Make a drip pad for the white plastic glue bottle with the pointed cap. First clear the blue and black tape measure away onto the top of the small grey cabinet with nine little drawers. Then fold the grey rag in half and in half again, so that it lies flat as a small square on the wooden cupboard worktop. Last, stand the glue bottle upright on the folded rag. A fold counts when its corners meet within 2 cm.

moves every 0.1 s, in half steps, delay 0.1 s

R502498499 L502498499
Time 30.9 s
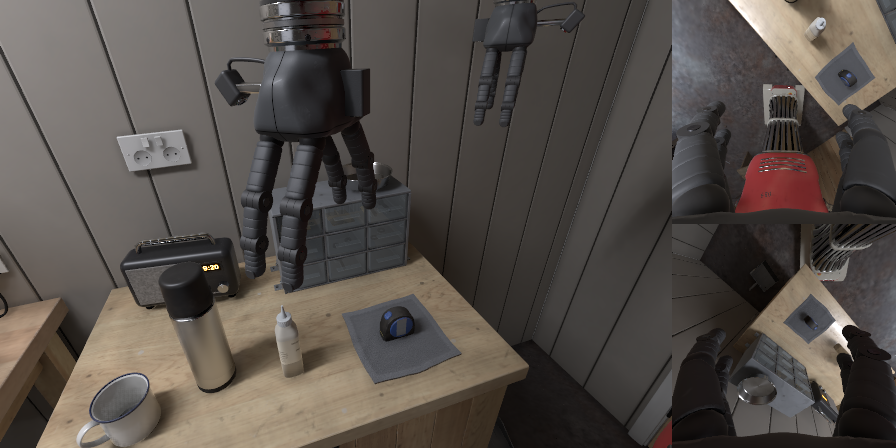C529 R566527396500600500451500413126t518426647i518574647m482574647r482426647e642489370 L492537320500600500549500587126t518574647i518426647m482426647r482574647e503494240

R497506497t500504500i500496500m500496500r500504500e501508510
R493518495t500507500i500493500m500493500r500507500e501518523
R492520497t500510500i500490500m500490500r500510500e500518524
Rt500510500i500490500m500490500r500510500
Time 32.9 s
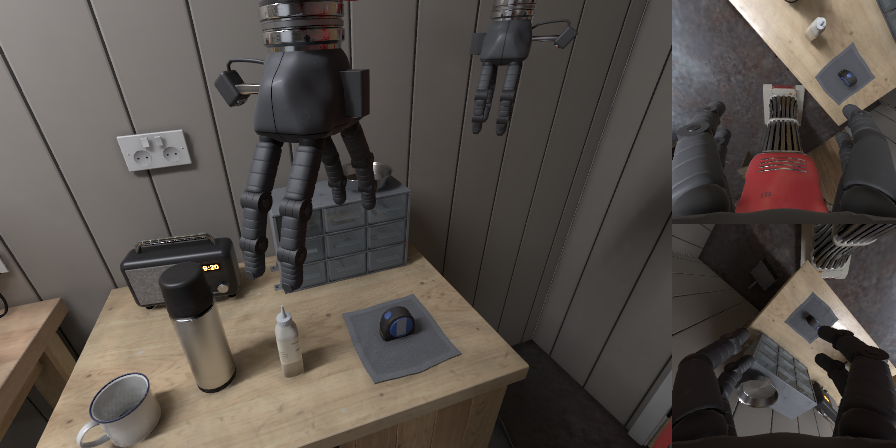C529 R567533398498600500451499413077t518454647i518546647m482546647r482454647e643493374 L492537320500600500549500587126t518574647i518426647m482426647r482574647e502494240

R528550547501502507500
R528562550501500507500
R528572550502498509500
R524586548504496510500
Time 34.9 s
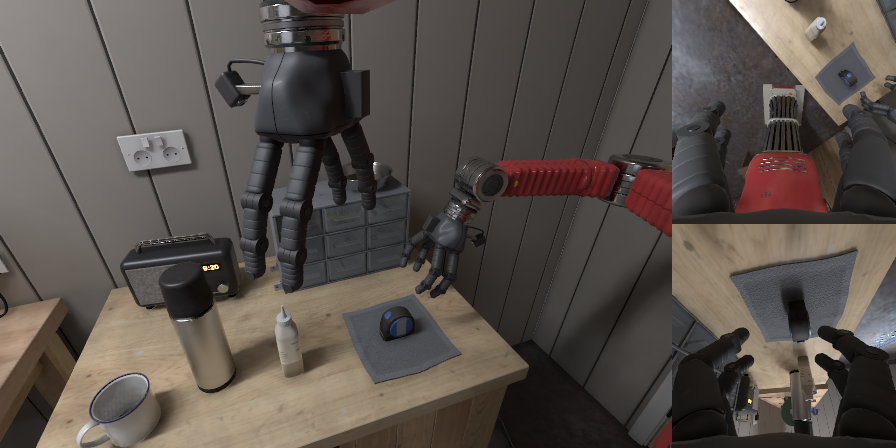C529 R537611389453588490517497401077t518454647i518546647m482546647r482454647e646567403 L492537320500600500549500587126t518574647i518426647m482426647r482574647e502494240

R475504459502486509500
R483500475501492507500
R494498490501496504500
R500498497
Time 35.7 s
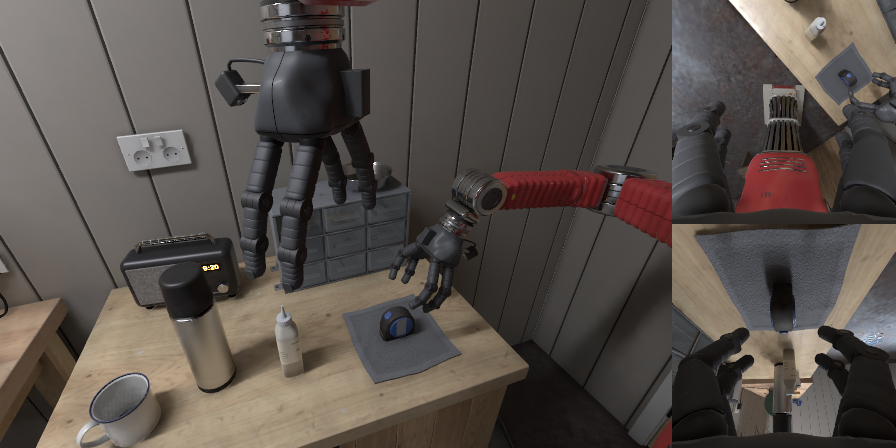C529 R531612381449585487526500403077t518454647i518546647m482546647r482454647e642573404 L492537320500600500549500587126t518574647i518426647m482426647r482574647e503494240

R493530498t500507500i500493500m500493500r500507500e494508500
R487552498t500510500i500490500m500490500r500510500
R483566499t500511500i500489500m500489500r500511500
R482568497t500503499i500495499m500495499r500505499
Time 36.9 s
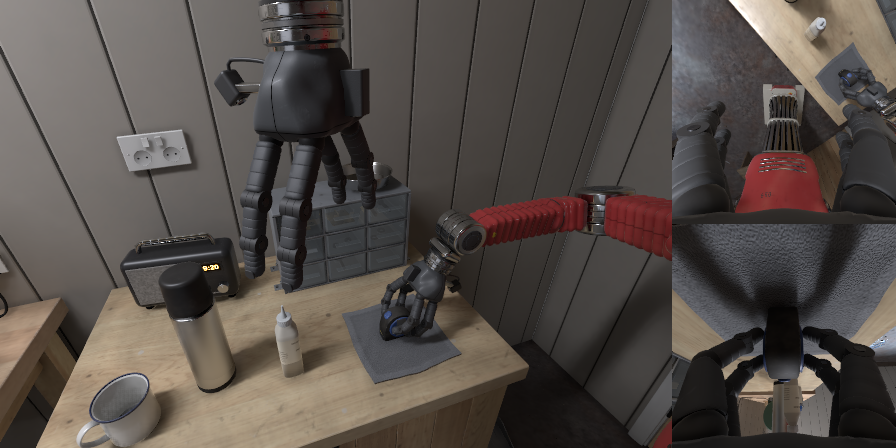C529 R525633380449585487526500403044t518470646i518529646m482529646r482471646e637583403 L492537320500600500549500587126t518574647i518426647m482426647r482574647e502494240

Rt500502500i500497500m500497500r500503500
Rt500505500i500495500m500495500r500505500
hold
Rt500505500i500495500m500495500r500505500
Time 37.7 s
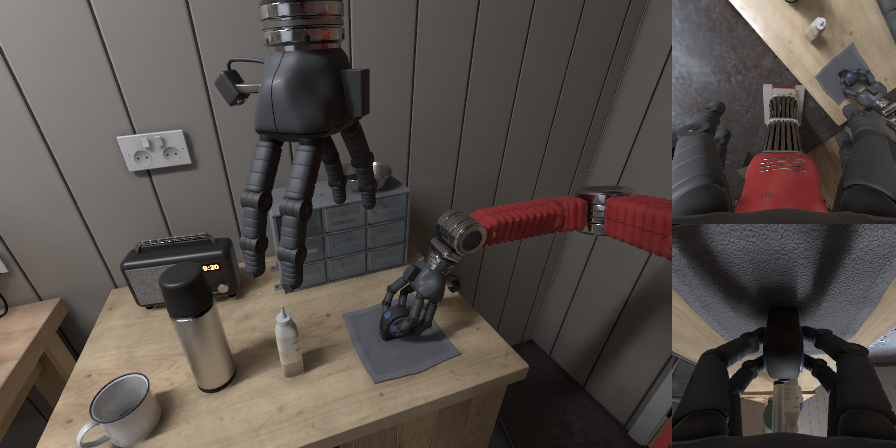C529 R525633380449585487526500403030t518477647i518523647m482523647r482477647e637583403 L492537320500600500549500587126t518574647i518426647m482426647r482574647e502494240

Rt500510496i500485495m500486495r500514495
Rt500519492i500473489m500473489r500526489
R502492499t500524489i500466484m500466484r500533484
R501472502
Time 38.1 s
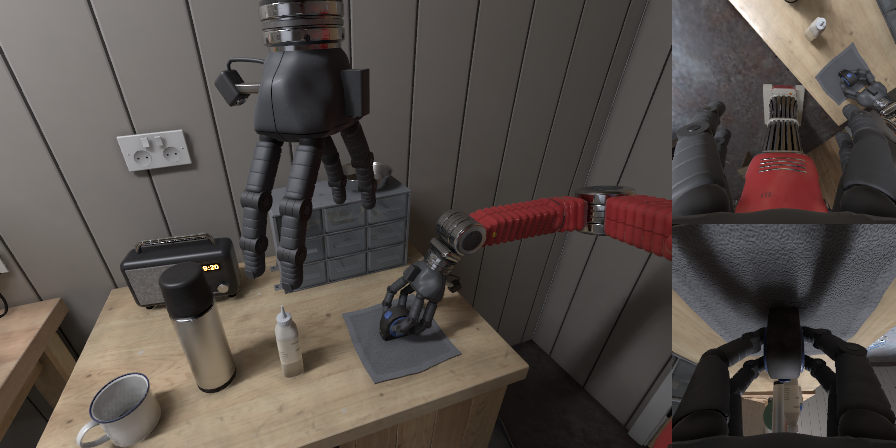C529 R525633380449585487526500403026t518479646i518522646m482521646r482479646e637583403 L492537320500600500549500587126t518574647i518426647m482426647r482574647e502494240

R498450504500502500500m500468485
R491430511500506500500
R482418519500514500500
R469408532500522500500
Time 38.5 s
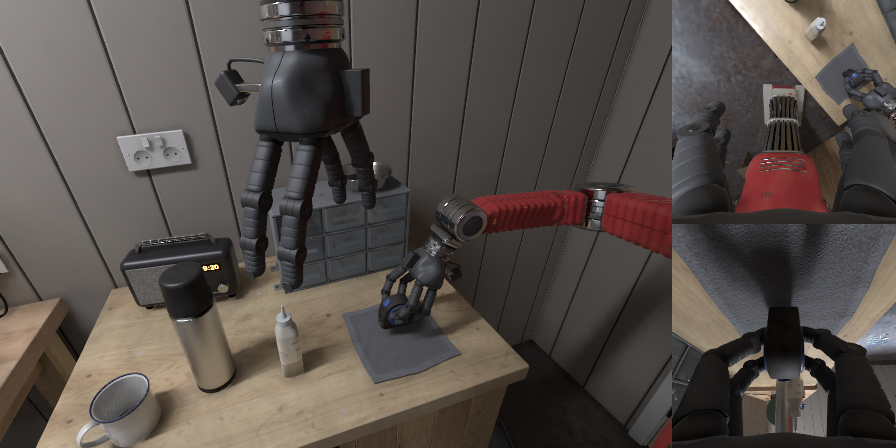C529 R524623382448585488523500403026t518480646i518521646m482521646r482479646e636581404 L492537320500600500549500587126t518574647i518426647m482426647r482574647e502494240

R462406541500526500500
R456400546500528500500
R456402547500528500500
R456402546501530502500e430482508
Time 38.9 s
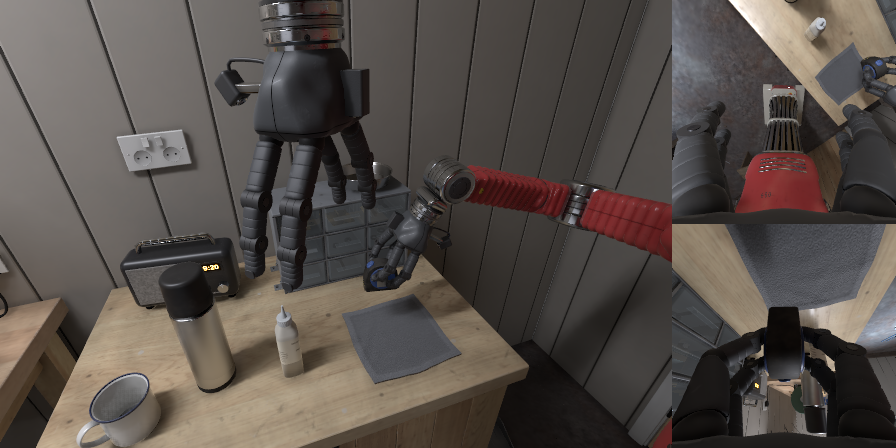C529 R516604391448585497505500400026t518480646i518521646m482521646r482479646e626581405 L492537320500600500549500587126t518574647i518426647m482426647r482574647e502494240

R457404545501530502500
R457402545500530500500
R457404545500530500500
R454406548501530502500
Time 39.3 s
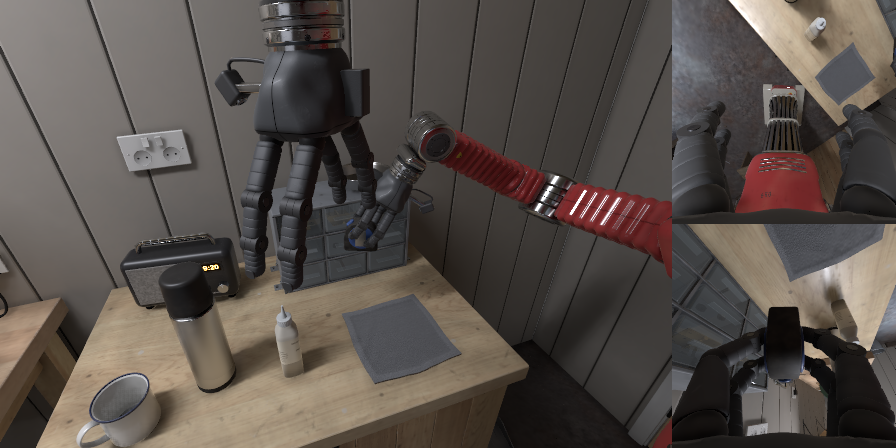C529 R507585401448585508484500401026t518480646i518521646m482521646r482479646e610576406 L492537320500600500549500587126t518574647i518426647m482426647r482574647e503494240

R451412556501530502500
R446422566501532502500
R444440575501532502500
R440460584501532502500
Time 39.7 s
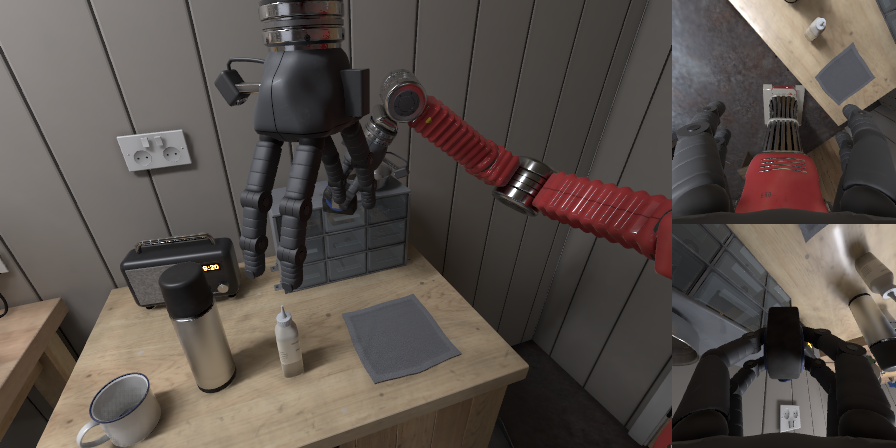C529 R496569414451585519463500407026t518480646i518521646m482521646r482479646e593568405 L492537320500600500549500587126t518574647i518426647m482426647r482574647e503494240

R440476592501532502500
R440488592501530502500
R443498590503528500500
R454512575503522500500
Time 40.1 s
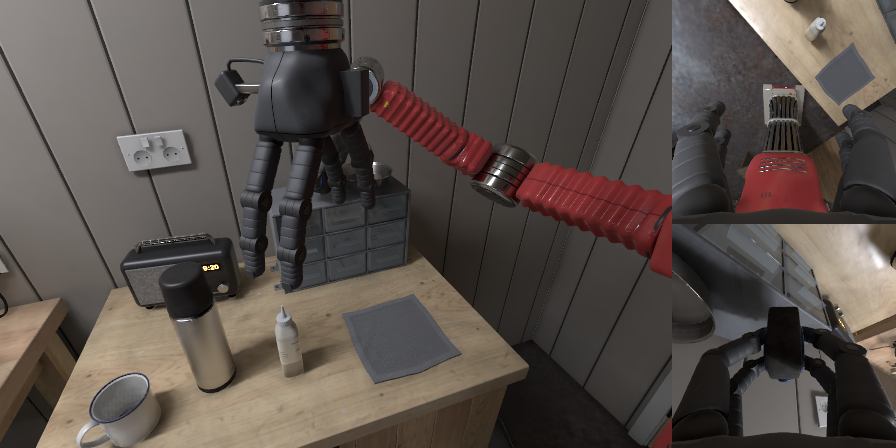C529 R484565432456585529444499417026t518480646i518521646m482521646r482479646e579559400 L492537320500600500549500587126t518574647i518426647m482426647r482574647e503494240

R468522554503516500500
R484528530501510502500
R495524512
R501514502
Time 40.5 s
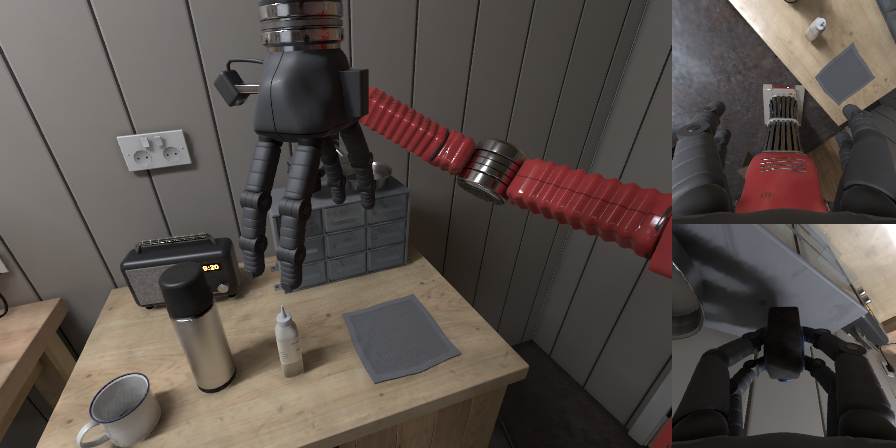C529 R478570442460585534435500424026t518480646i518521646m482521646r482479646e570555395 L492537320500600500549500587126t518574647i518426647m482426647r482574647e503494240

hold
hold
hold
R502500499
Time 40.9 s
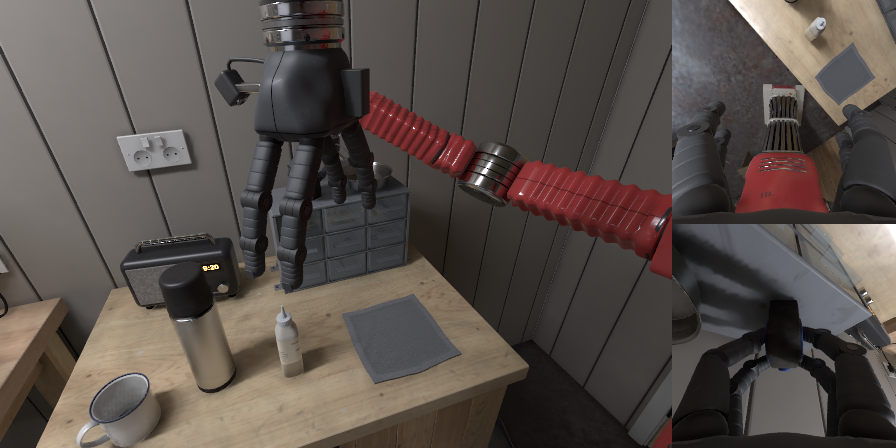C529 R478571442460585534435500424026t518480646i518521646m482521646r482479646e570556395 L492537320500600500549500587126t518574647i518426647m482426647r482574647e503494240

R502504499
R502506499
R502508499
R502508499
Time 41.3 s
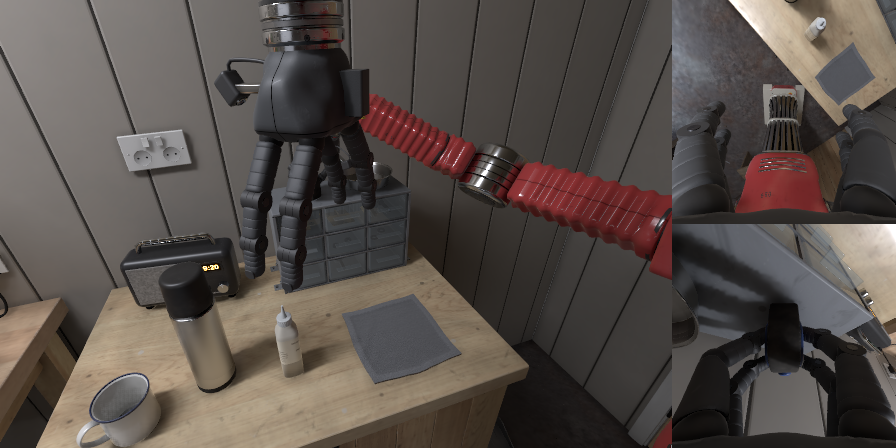C529 R478573442460585534435500424026t518480646i518521646m482521646r482479646e570557395 L492537320500600500549500587126t518574647i518426647m482426647r482574647e502494240

R502508499
R502508499
R502508499
R502508499
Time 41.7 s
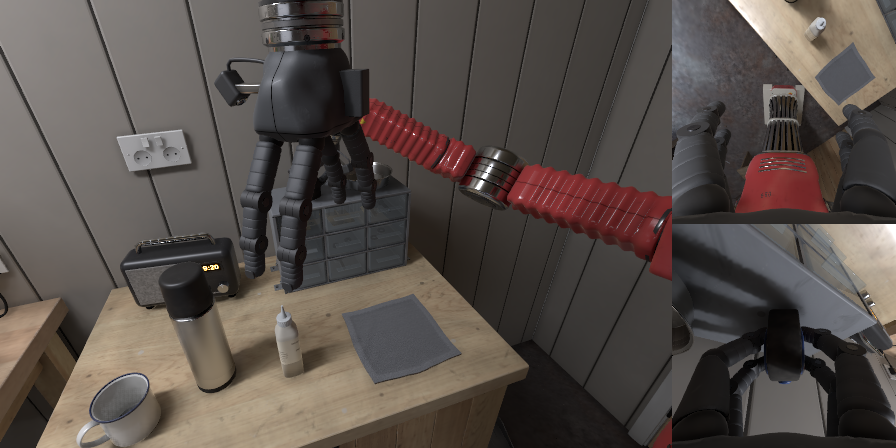C529 R477575442460585534435500424026t518480646i518521646m482521646r482479646e571559395 L492537320500600500549500587126t518574647i518426647m482426647r482574647e503494240

R502508499
R502496499
hold
hold
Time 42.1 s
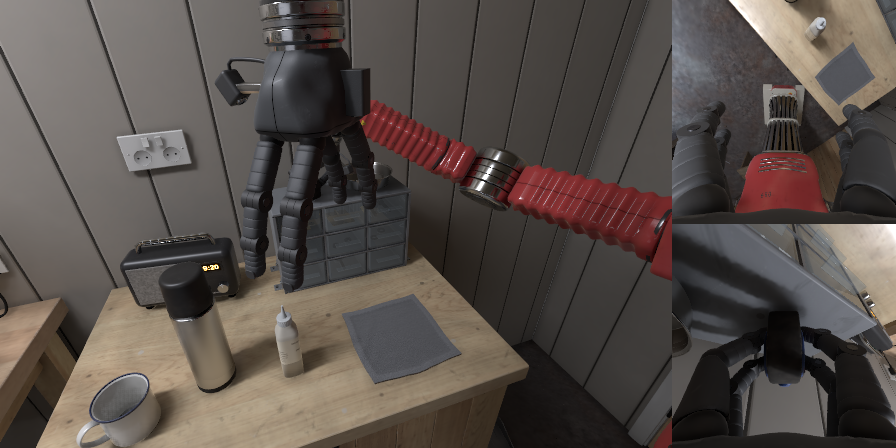C529 R477575442460585534435500424026t518480646i518521646m482521646r482479646e571559396 L492537320500600500549500587126t518574647i518426647m482426647r482574647e503494240

hold
hold
hold
Rt500519493i500471487m500472488r500527489
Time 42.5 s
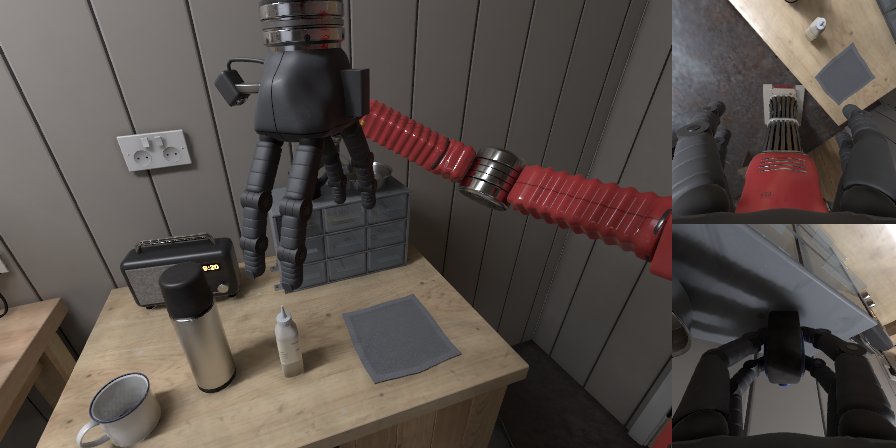C529 R477575442460585534435500424026t518480646i518521646m482521646r482479646e571559395 L492537320500600500549500587126t518574647i518426647m482426647r482574647e503494240

Rt500508497i500487496m500488496r500512496
Rt500499500i500500501m500500501r500500501
R503498500i500501500m500501500r500499500
R503498500
Rt500500499i500500499m500500499r500500499
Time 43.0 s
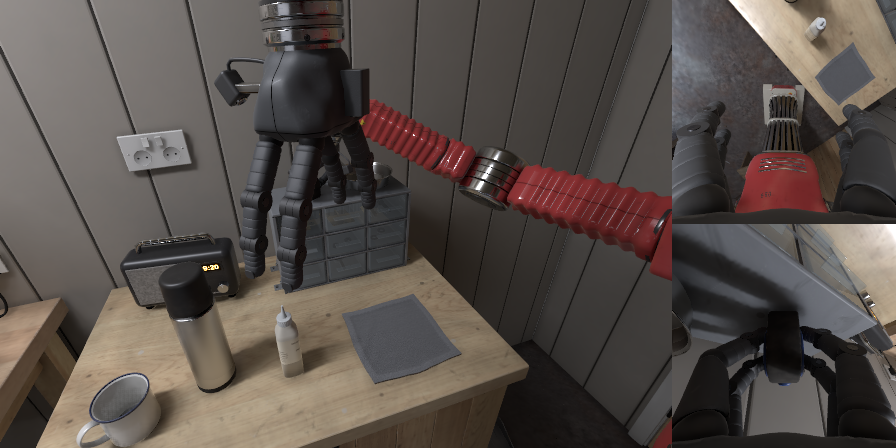C529 R477575442460585534435500424030t518477646i518523647m482523647r482477647e571559395 L492537320500600500549500587126t518574647i518426647m482426647r482574647e503494240

Rt500498500i500502500m500502500r500499500
Rt500494500i500506500m500506500r500494500
Rt500493500i500507500m500507500r500492500
Rt500495500i500505500m500505500r500494500
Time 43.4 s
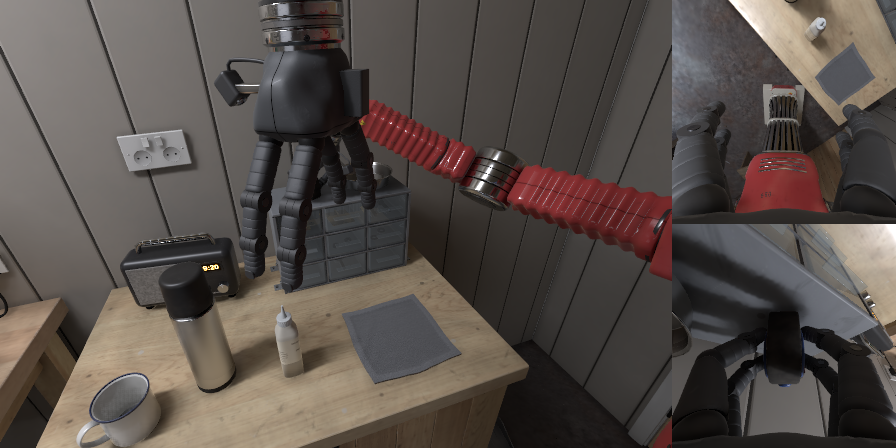C529 R477575442460585534435500424037t518474646i518527646m482526646r482474646e571559396 L492537320500600500549500587126t518574647i518426647m482426647r482574647e503494240

Rr500498500
hold
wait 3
R503494497
hold
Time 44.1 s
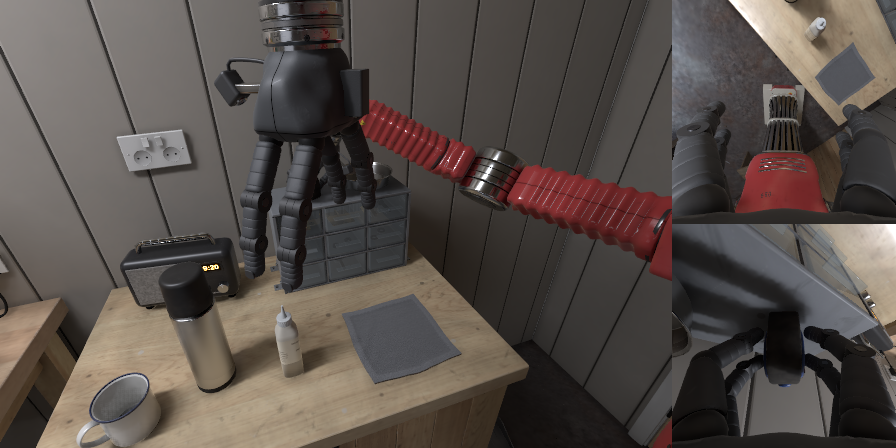C529 R477575442460585534435500424044t518470646i518530646m482530646r482470646e571559396 L492537320500600500549500587126t518574647i518426647m482426647r482574647e503494240

hold
hold
R509480492
R518460484
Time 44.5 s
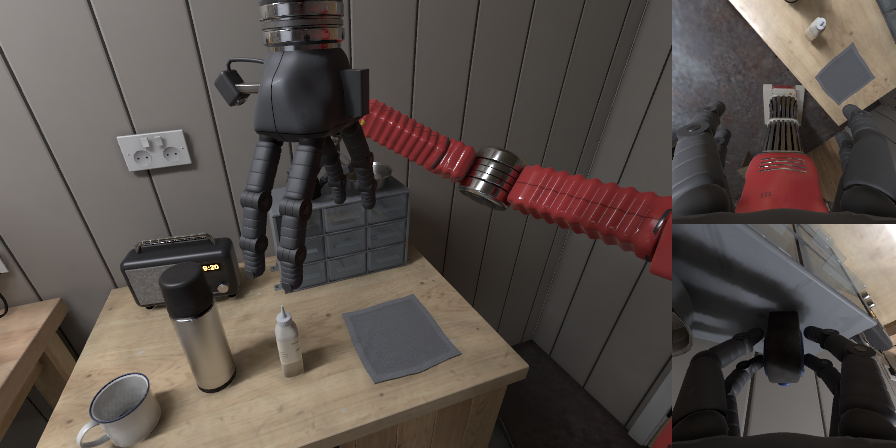C529 R478575442460585534435500424044t518470646i518530646m482530646r482470646e571559396 L492537320500600500549500587126t518574647i518426647m482426647r482574647e503494240

R529438475500498500500
R541434465500494497500
R556452446498484491500
R573484429494472484500
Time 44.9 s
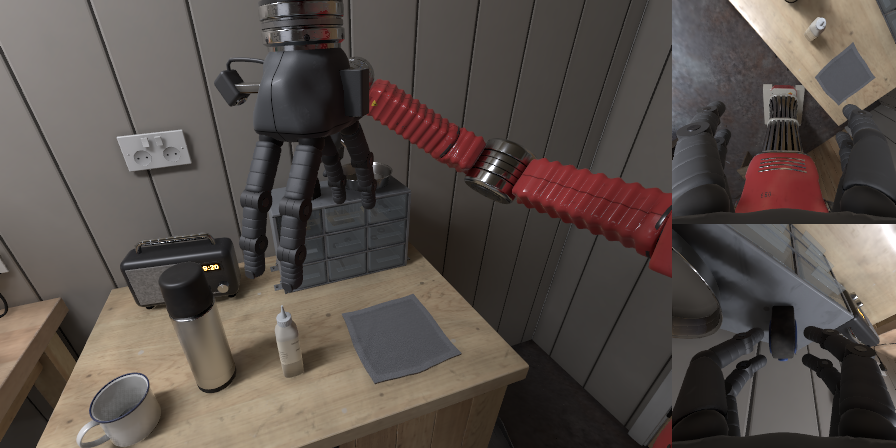C529 R484564436460585533438501422044t518470646i518530646m482530646r482470646e574556397 L492537320500600500549500587126t518574647i518426647m482426647r482574647e503494240

R582508418492464478500
R586518412490460477500e570500529
R584528411492458475500e584478530
R584536414492458475500e583468526
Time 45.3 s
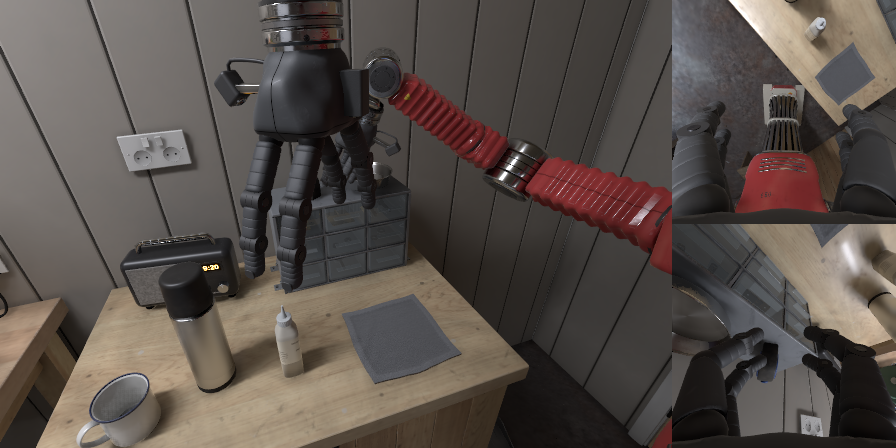C529 R502567417467593518463505407044t518470646i518530646m482530646r482470646e591556405 L492537320500600500549500587126t518574647i518426647m482426647r482574647e502494240

R579556421491456474500e565492517
R570576431488456474500e553518512
R550600451489458475500
R535614467490460477500
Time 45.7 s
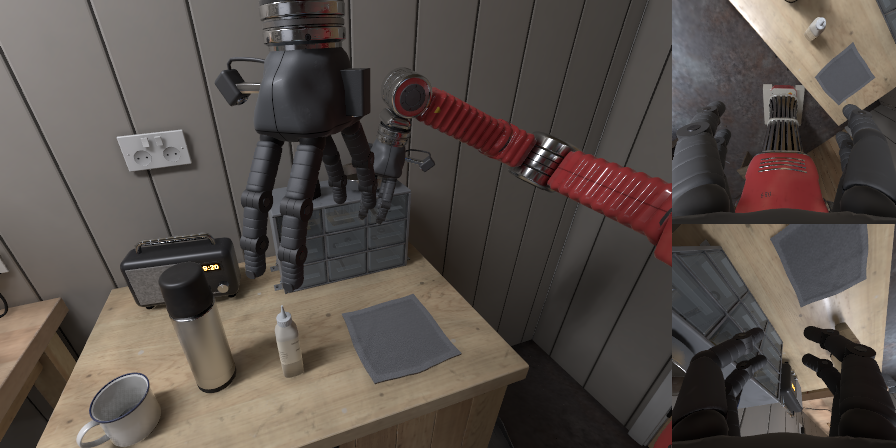C529 R515578404478597506489504401044t518470646i518530646m482530646r482470646e601556407 L492537320500600500549500587126t518574647i518426647m482426647r482574647e502494240

R520624483492464478500
R507626496493470482500
R500626506494474484500
R498622507495476485500
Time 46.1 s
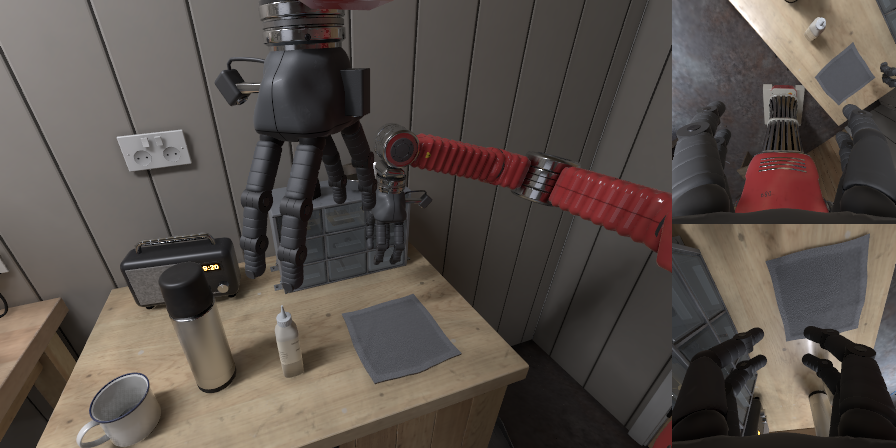C529 R519604401492600497513498401044t518470646i518530646m482530646r482470646e603565407 L492537320500600500549500587126t518574647i518426647m482426647r482574647e503494240

R498608507495478488500
R500590506498482491500
R498560504498488494500
R500538500499492496500
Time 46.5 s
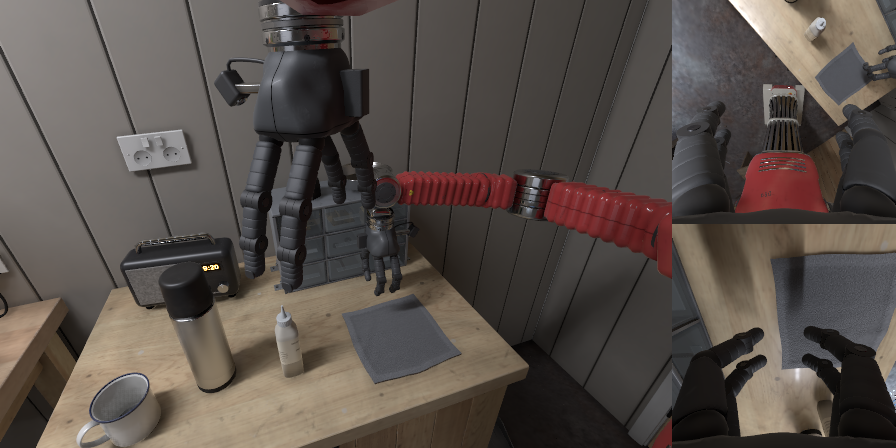C529 R519625403500600494526494404044t518470646i518530646m482530646r482470646e601573406 L492537320500600500549500587126t518574647i518426647m482426647r482574647e503494240

R500516500
hold
hold
hold
R502506499t500502500i500497500m500497500r500503500
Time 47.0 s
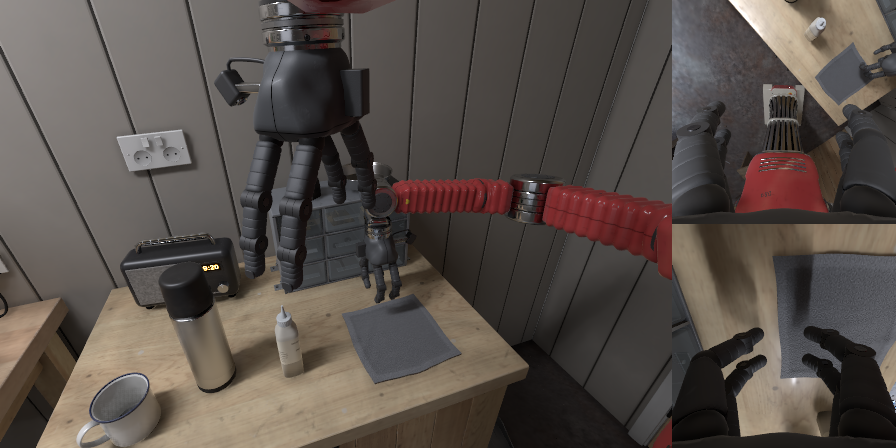C529 R519629403502600493529493404044t518470646i518530646m482530646r482470646e599575405 L492537320500600500549500587126t518574647i518426647m482426647r482574647e503494240

R503516497t500506500i500493500m500494500r500506500
R506522498t500509500i500490500m500491500
R506520498t500504500i500495500m500496500
R503520497t500504500i500495500m500496500r500504500
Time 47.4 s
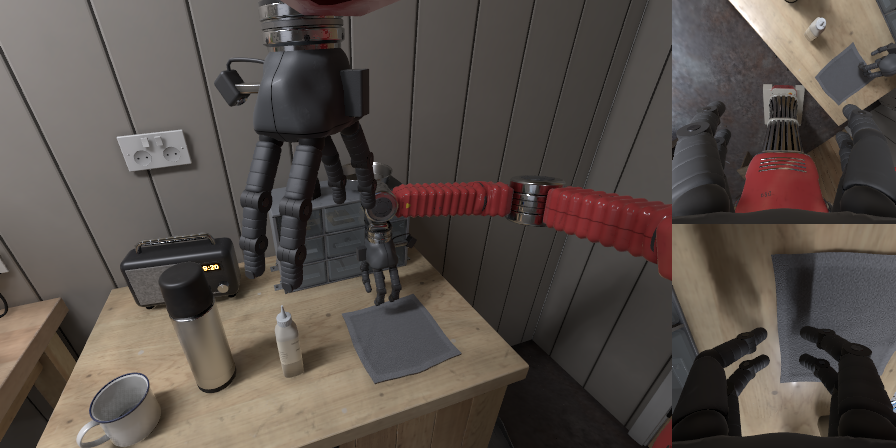C529 R519632403502600493528493404033t518476646i518525647m482525646r482475646e600576405 L492537320500600500549500587126t518574647i518426647m482426647r482574647e503494240

R503520497i500498500m500497500r500504500
R503520497t500501500i500497499r500502500
R503518497t500507498i500488496m500488497r500511497
R502516499t500501500i500500501m500499500r500501500
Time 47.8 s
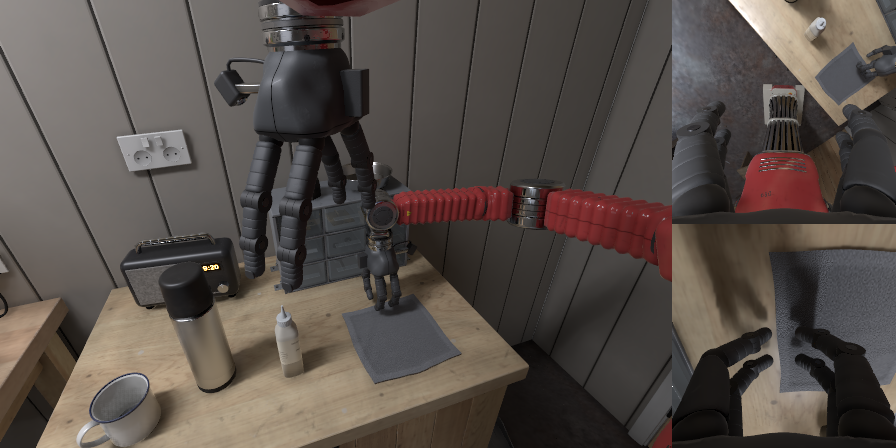C529 R519637402502600493528493404025t518479646i518520646m482520646r482479646e600578405 L492537320500600500549500587126t518574647i518426647m482426647r482574647e503494240

R502514499t500504499i500494498m500494498r500506498
R502508499t500497502i500506502m500505502r500496502
hold
Ri500506502m500506502
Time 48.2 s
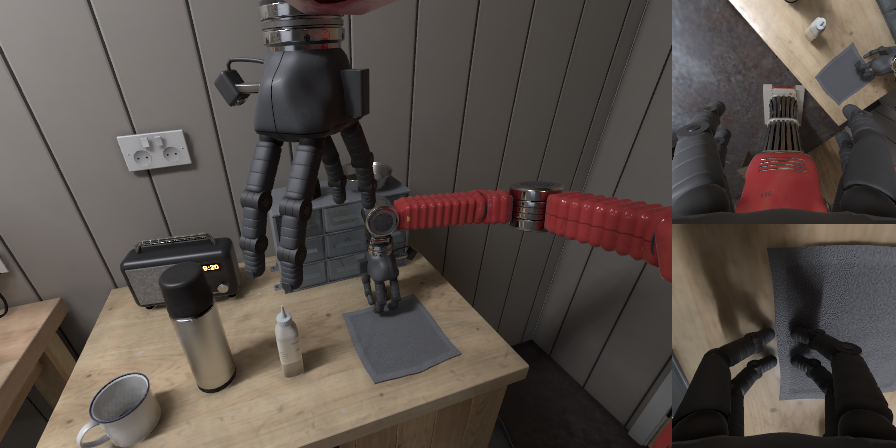C529 R519640402502600493528493404016t518483645i518515645m482515645r482484645e600579404 L492537320500600500549500587126t518574647i518426647m482426647r482574647e503494240

Rt500497501i500505502m500505502
Rt500497501m500505501
Rt500496501
Rt500503500i500497500m500498500r500503500
Rt500504500i500495500m500496500r500505500
Rt500505500i500495500
